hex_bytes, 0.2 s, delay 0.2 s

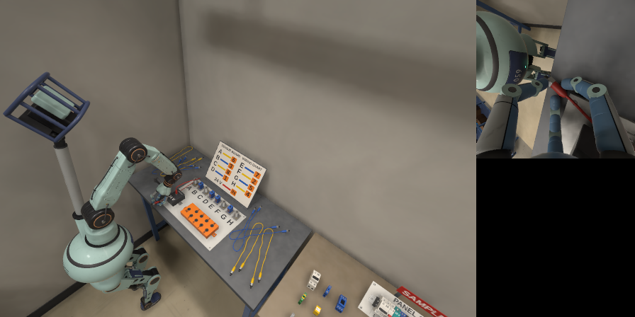R -454 1179 928, -50 82 -29, 71 58 39, 25, tips 0 -22 147, 18 9 146, -18 9 146. Base. Camera 1191, 5 64 77, 100 -7 0

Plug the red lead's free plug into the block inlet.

800800800800800800DD58007BF80176678E7F28877B07FE800800800
